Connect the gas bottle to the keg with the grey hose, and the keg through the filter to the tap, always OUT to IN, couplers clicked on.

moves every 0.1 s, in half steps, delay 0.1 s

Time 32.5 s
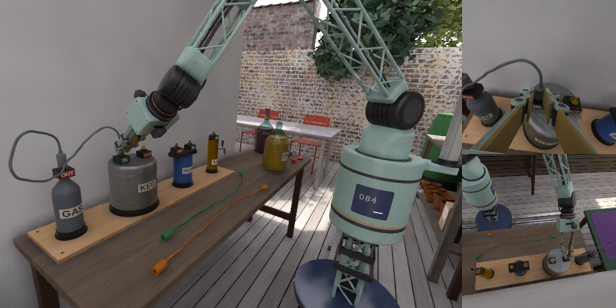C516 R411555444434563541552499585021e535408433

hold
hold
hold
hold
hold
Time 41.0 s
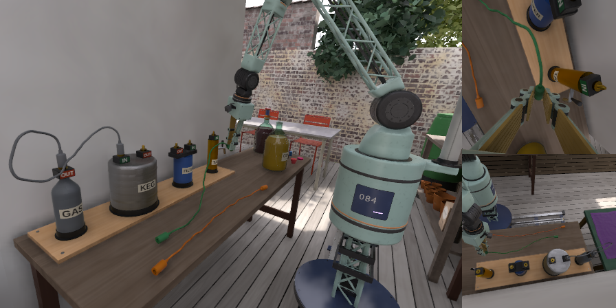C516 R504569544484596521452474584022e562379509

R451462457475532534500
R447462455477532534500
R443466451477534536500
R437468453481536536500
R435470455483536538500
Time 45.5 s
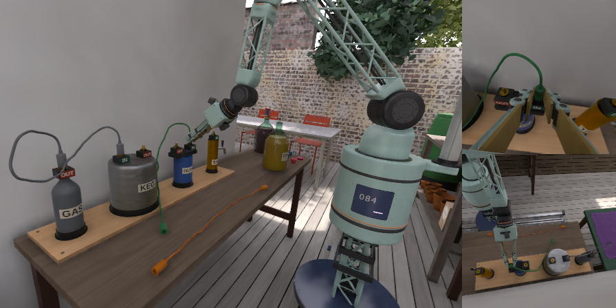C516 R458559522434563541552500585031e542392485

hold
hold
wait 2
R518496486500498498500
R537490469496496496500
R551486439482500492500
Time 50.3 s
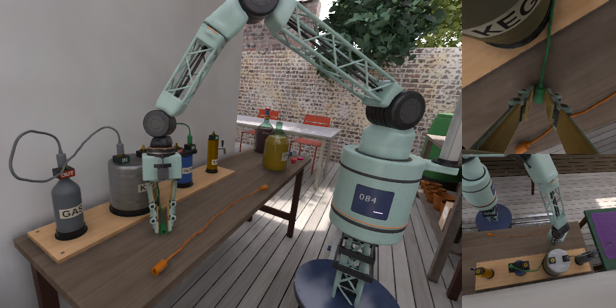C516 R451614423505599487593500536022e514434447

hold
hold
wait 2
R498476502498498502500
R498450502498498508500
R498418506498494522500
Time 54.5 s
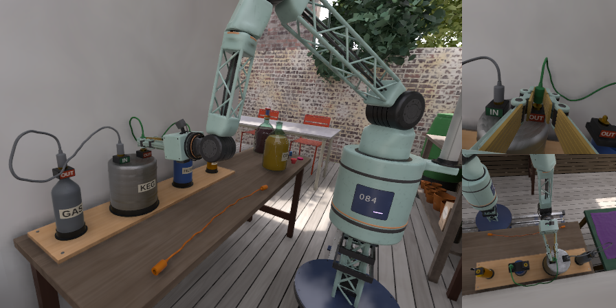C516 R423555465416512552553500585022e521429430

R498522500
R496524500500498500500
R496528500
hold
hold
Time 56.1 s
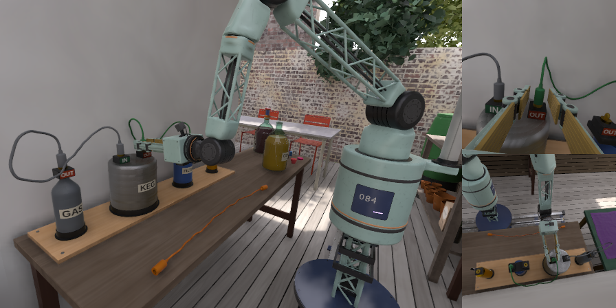C516 R422556465416512552553500585046e520431430

hold
hold
hold
R522494490502498496500
R544490481502494492500
R566486479496486480500
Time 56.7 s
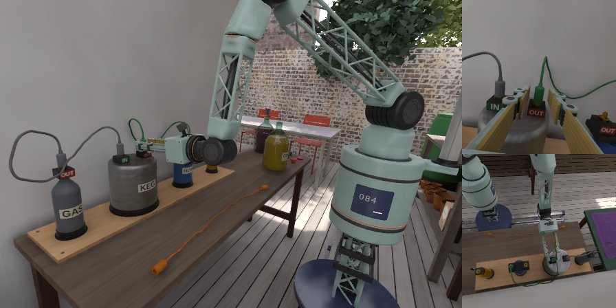C516 R425556464415513551551498586046e520431429

R576494487487478468500
R588494497483474460500
R594502504483474456500
R602506516483474454500
R610510524483476452500
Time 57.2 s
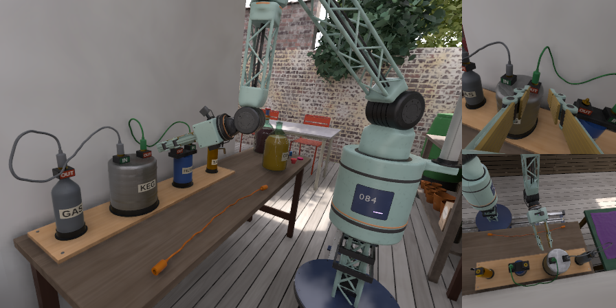C516 R447555462415542531532496595046e535406439

R617516536483478452500
R617520542485480452500
R617524550489482454500
R615526552491482454500
R611528556493484456500
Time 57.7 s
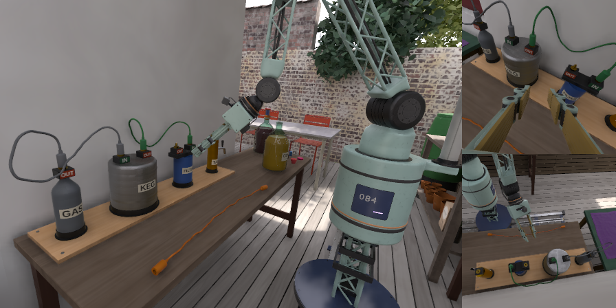C516 R477560472433573511513497599046e553383463

R609532560495486456500
R607534562497486454500
R603536564501484454500
R603540566503484454500
R599544566505482452500
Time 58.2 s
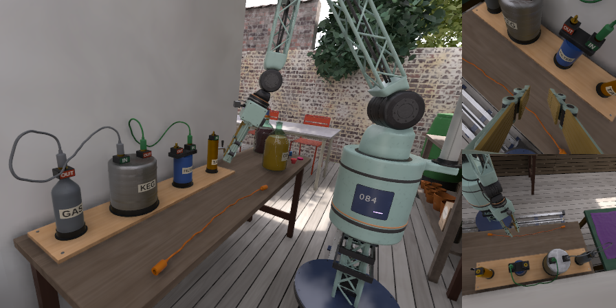C516 R506568488462593501497497600046e563375483

R595546566509480452500
R589544567511478452500
R579542563513476452500
R569538559515474452500
R559540547519472456500
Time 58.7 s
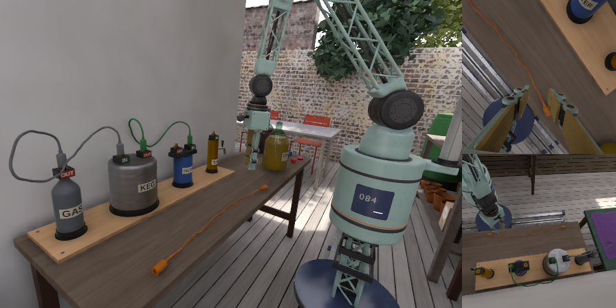C516 R529580504501600505475496597046e557380494

R551542541519470458500
R545540537521468460500
R537538533521468462500
R530536525523466462500
R524536522523466464500
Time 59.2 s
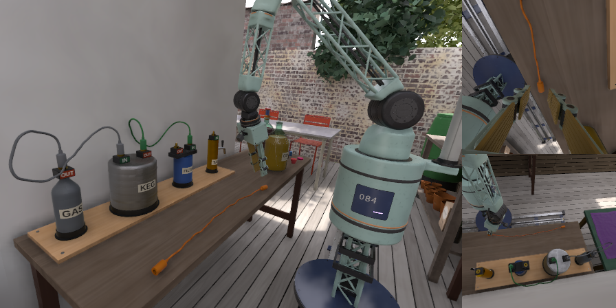C516 R542591514531592524447496585046e540395492

R516534518521466470500
R512528514520470474500
R508528510514480482500
R506528506508490488500
R504516504
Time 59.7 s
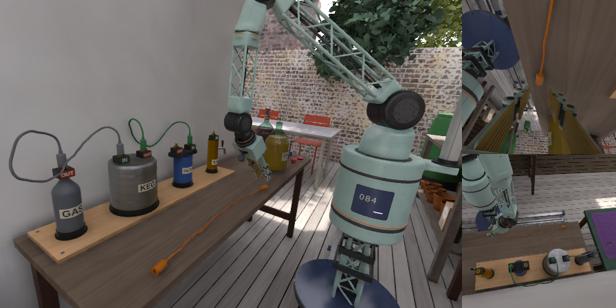C516 R546599518543578545428500570046e523414480

hold
R500500500
hold
hold
hold
R502516504
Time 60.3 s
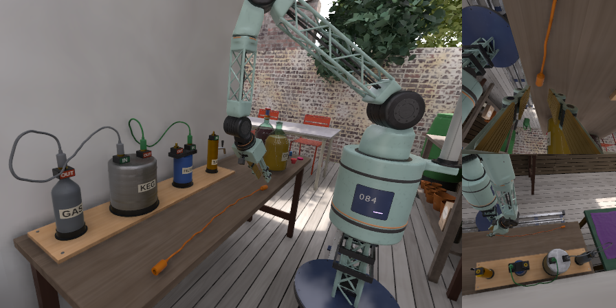C516 R546600518544577546428500569046e521418479

R506532508
R506548510502502500500
R506552508
R504546504500502500500
R504530502
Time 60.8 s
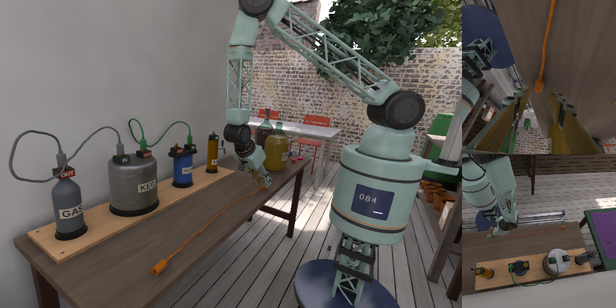C516 R547609520545577546428500570046e515426481

R502514500
hold
hold
hold
hold
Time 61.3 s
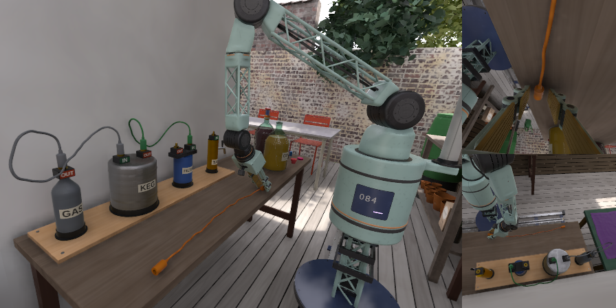C516 R548613520545577546429500570046e513430481

R500500500500500500460
R500500500500500500460
R500500500500500500460
hold
R500500500500500500466
hold
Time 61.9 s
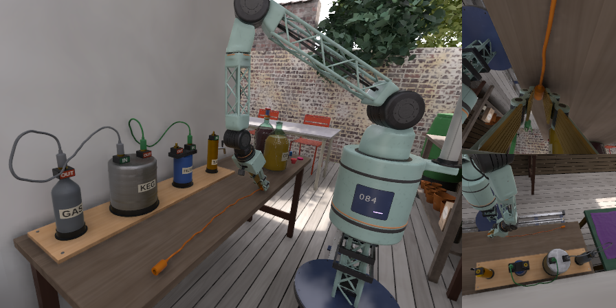C516 R548613520545577546429500570022e513430482

hold
hold
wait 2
R498478500500502504500
R496454502498506508500
R494434504490516518500
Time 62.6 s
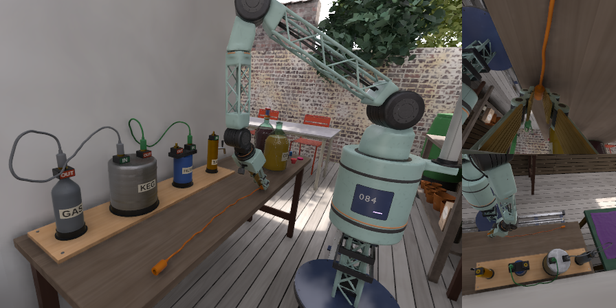C516 R547610520544578545430498571021e514429482

R488432508484528528500
R486428512483536532500
R480426514483538536500
R474426518485538536500
R470428521487536538500
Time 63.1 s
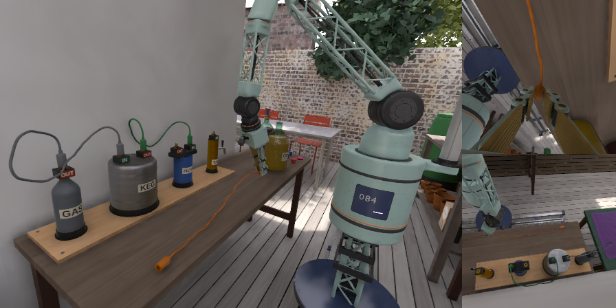C516 R544592522529592525452491588021e536400496

R464430525489536538500
R460428527489536540500
R455428531491534542500
R451428535493532542500
R443430539495532544500
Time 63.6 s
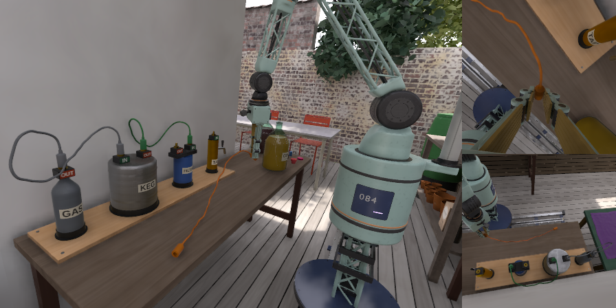C516 R534573529500599511487489599021e564377508

R439430543497532544500
R433434547497532546500
R425432551499530546500
R415434559503530546500
R411444562505530546500
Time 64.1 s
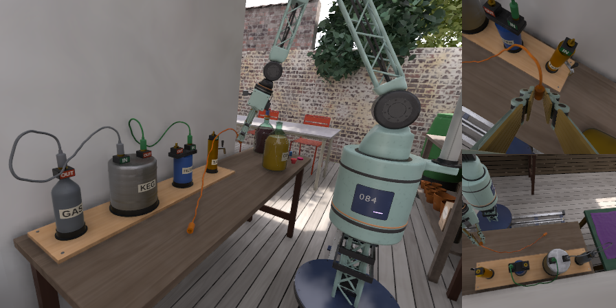C516 R516555541464593513519494598021e583367511

R405454568509530548500
R403466568511530548500
R405484562515528542500
R415500555515526536500
R435512541512520526500
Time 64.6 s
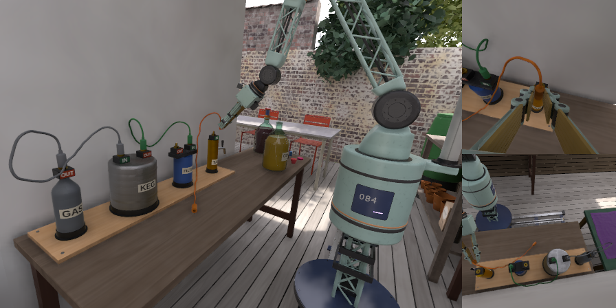C516 R491546558439573531545500589021e578371515

R456516527510512516500
R476512508506504508500
R490508500
hold
hold
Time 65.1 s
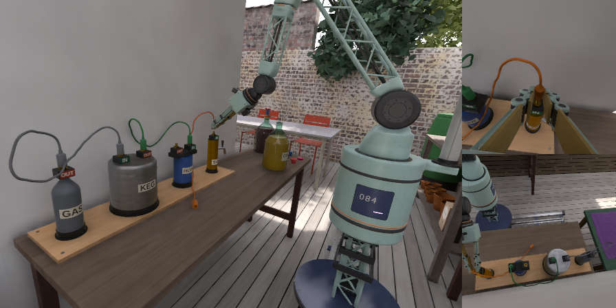C516 R483548564435564540552500585021e566379517

hold
hold
hold
hold
hold
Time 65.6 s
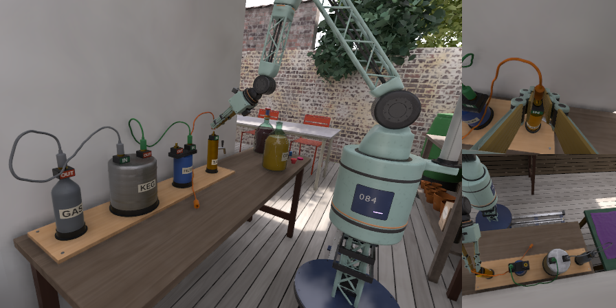C516 R483548563435564540552500585021e566379517

R502506498
R504512498500500502500
R504516498
R502518500
R500518500
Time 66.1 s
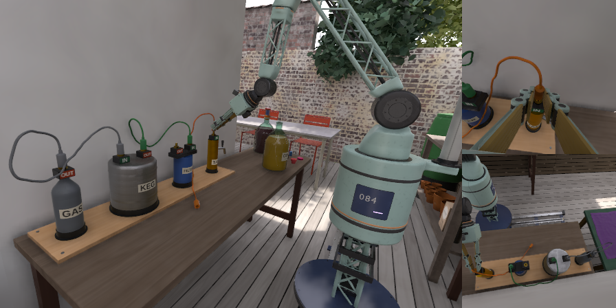C516 R484550563434564540552500585021e564381518

R500520500
R500518498
R500522500
R498526498
R500528498
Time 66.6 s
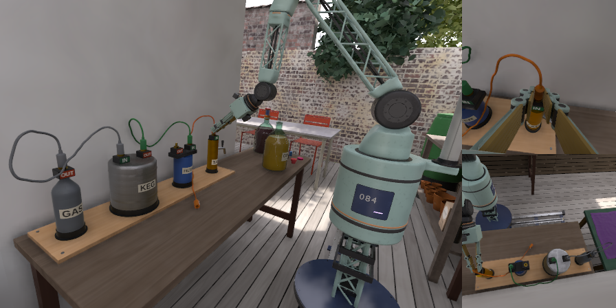C516 R484554563433562541552500585022e560385520

hold
hold
hold
R498508498
R498500498
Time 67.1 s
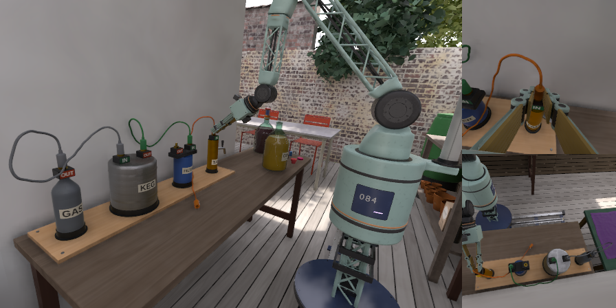C516 R484555563433561541552500585021e558386521

R500496498
R500496498
hold
hold
R500496498500500500524
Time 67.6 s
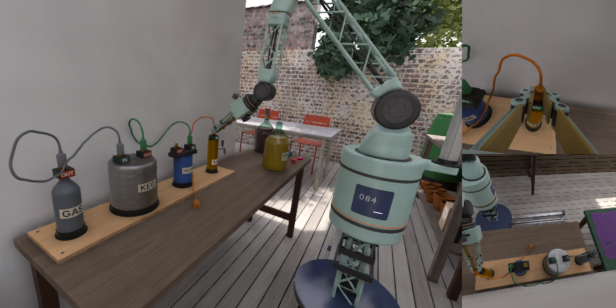C516 R484555563434564540552500585021e560385520

hold
R500498498
hold
hold
hold
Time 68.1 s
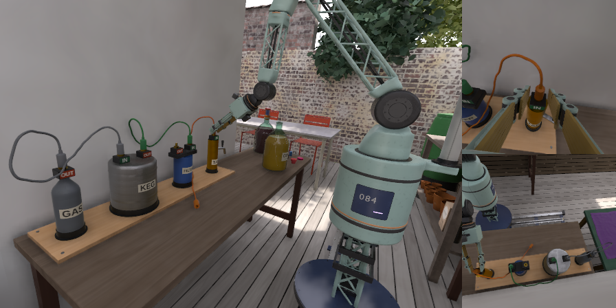C516 R484554563434564540552500585046e560384520

hold
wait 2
R518496486500500498500
R537492467496500496500
R551488435484506492500
R552492409472514486500
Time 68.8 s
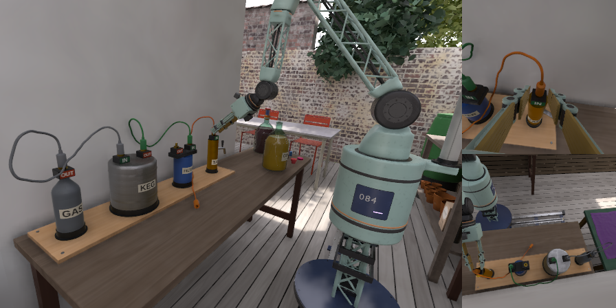C516 R488553560435565540552500585046e562382518

R540502387464516481500
R522512382462516481500
R498524382464514479500
R484528380464512479500
R474536382464512479500
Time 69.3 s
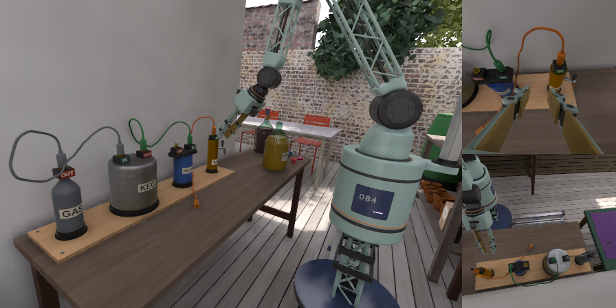C516 R496555533450582527565515575046e570372501

R468540385466512481500
R460544389468512481500
R456546393468512479500
R450550395468514477500
R444548395468516477500
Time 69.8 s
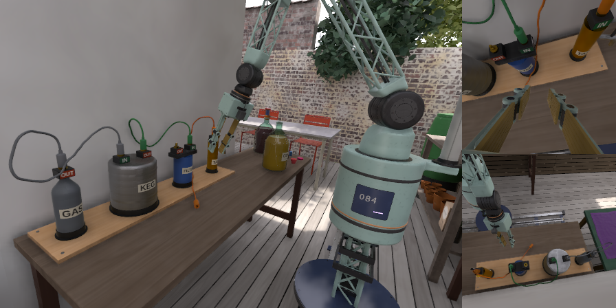C516 R489567504468594508577521560046e559378491

R440550399470518475500
R444564407468520473500
R453572419466524471500
R461574431466526473500
R473568450470524475500
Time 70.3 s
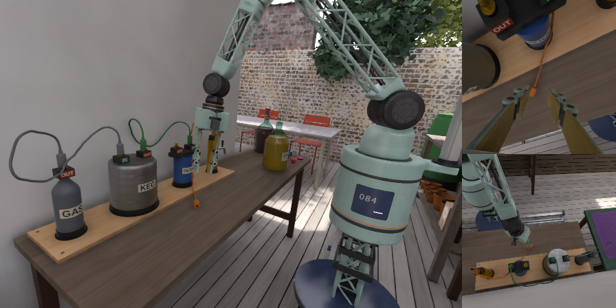C516 R476584480493599487591512539046e538396486

R481562466474522478500
R490550482482514486500
R494540490488508494500
R498522494494504498500
hold
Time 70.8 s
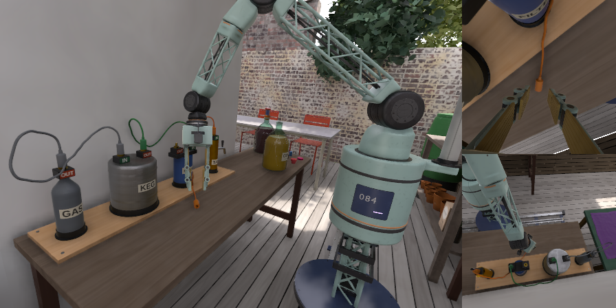C516 R472598472507595471597500523046e523415490

hold
hold
hold
hold
R500516496
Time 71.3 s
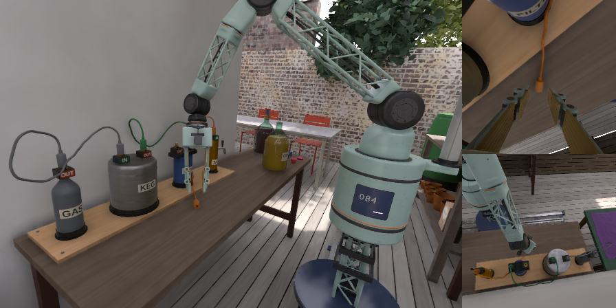C516 R472599472507595470598500522046e523416491

R500536494502498500500
R500554490504498502500
R500556490504498502500
R502546494504498502500
R498532498
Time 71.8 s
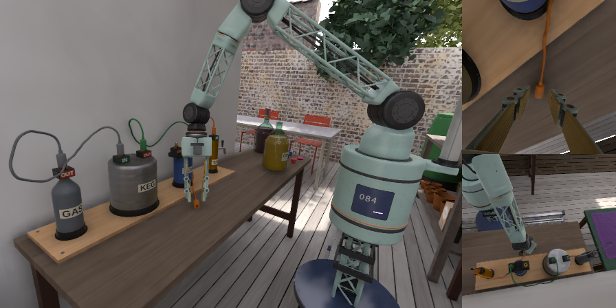C516 R472610470507596472597500524046e518423489

R500514498
R500506500
hold
hold
hold
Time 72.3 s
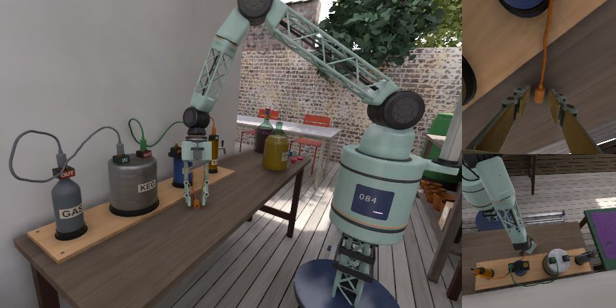C516 R472613470507596472597500524046e516426488

hold
R500500500500500500460
R500500500500500500460
R500500500500500500460
R500500500500500500460
R500500500500500500467
hold
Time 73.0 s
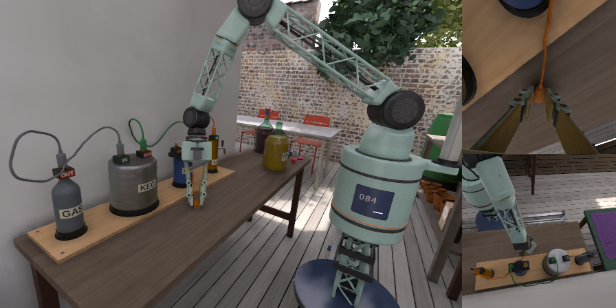C516 R472613470507596472597500524022e516425488

hold
hold
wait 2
R500476500500498504500
R498450502504498508500
R498422506512492520500
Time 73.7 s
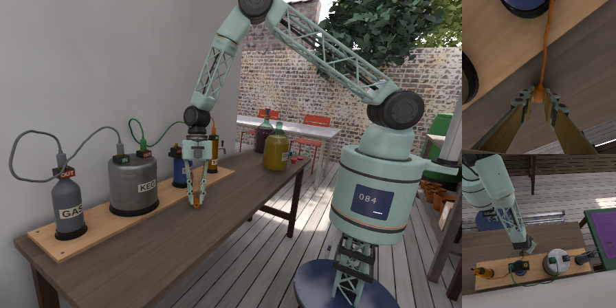C516 R472610470505596473597502525021e517424488

R496412508520488528500
R496402512527484534500
R494400516531482535500
R492406520533482535500
R488410522535484535500
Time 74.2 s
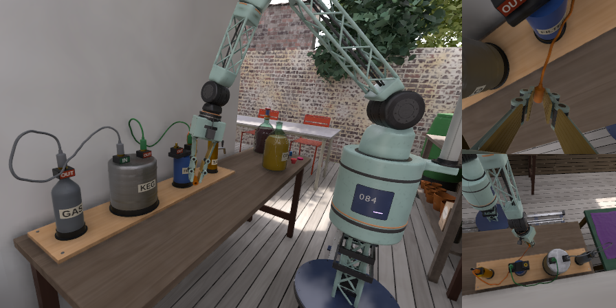C516 R470586473479597491589523539021e535399480

R486418526535484535500
R491426532537484535500
R485432540539486533500
R481436540541486531500
R475442542543486531500
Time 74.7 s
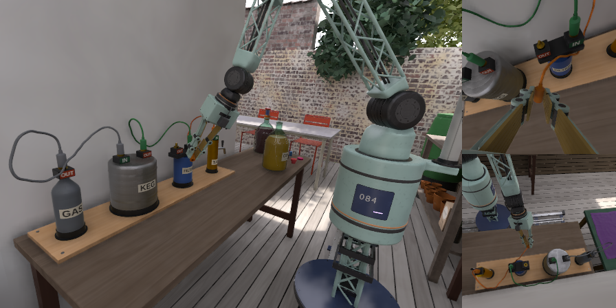C516 R466564481450585514573533560021e551383472

R471448543545488529500
R467458543546490527500
R461468543548492527500
R459478543548492527500
R455488543550494525500
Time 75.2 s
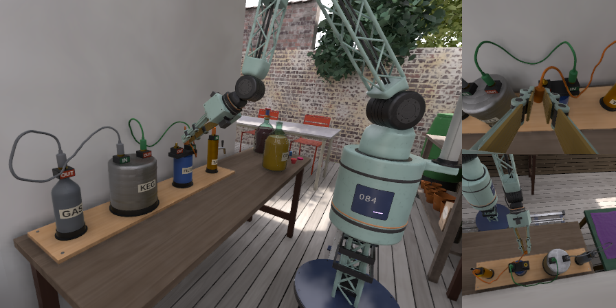C516 R458552493429561535557522579021e549385467

R455500537548496521500
R457510533544496519500
R462514525532498515500
R468518521518500512500
R482514510
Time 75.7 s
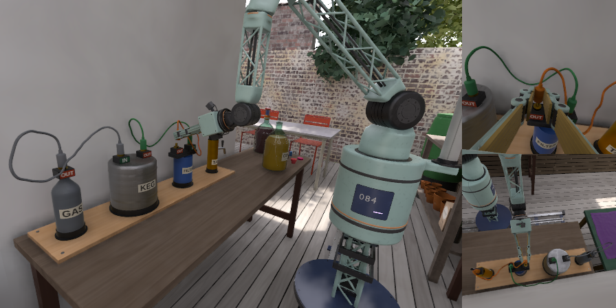C516 R447553502420536548552501585021e531404463

hold
R498502500502500500500
hold
R500500500500500500500
hold
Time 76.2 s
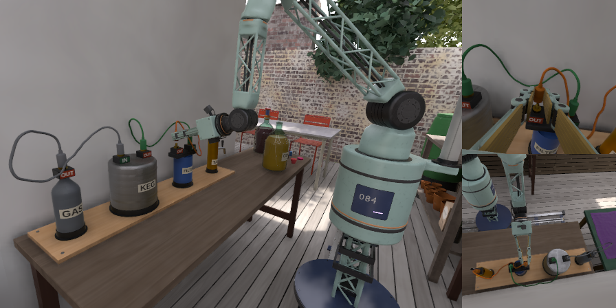C516 R446554503420533550553500585021e527409462

R500500500
hold
R500506500
R502512500
R500516500
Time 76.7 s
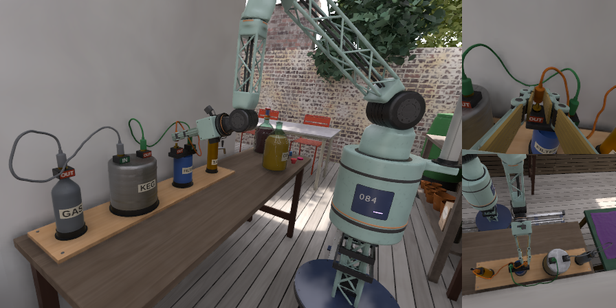C516 R446555503420533550553500585021e527409462

R500516500
R500518500
R502520500
R500520498
R500522500
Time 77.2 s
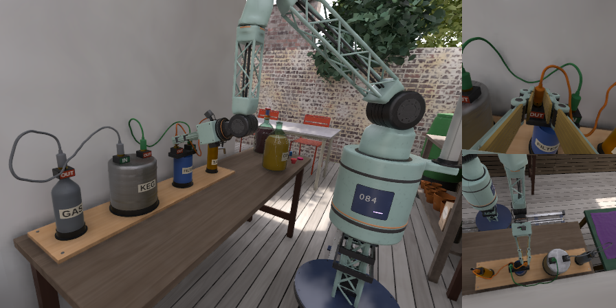C516 R446559503419532550552500585021e524413462

R498526500
R498530500
hold
R498526500
hold
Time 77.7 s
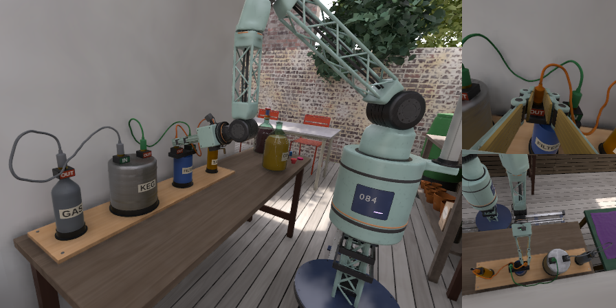C516 R446561503419531550553500585022e522417461

hold
R498510500
R500500500
R500496500
R500494498
hold
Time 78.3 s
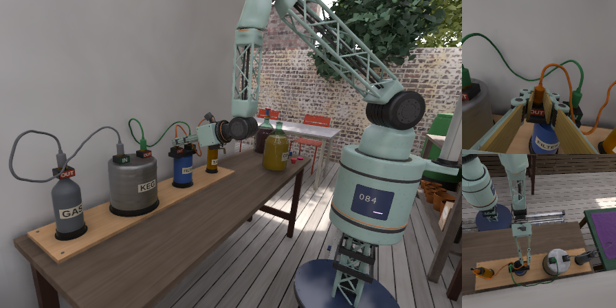C516 R446561503420533550553500585021e523415462

hold
R500496498500500502524
R500498498
hold
hold
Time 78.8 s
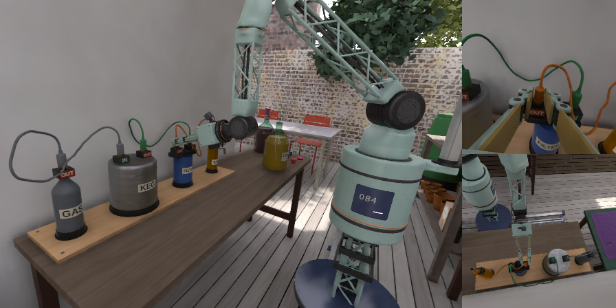C516 R446561502420533550553500585033e523415462

hold
hold
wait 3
R520494488500500498514
R544484473
R573466455
